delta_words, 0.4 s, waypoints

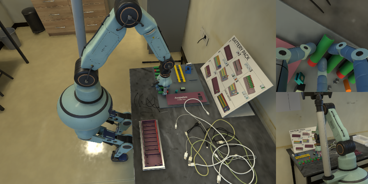R 124 858 712, 0 100 0, -7 0 100, 23, tips 0 -20 146, 16 10 145, -16 10 145. Base. Camera 880, -4 77 64, 100 5 0

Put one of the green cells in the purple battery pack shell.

R up 17 near 1 tipaway 0 close 14t500505498i498496499m501497499 B500500500
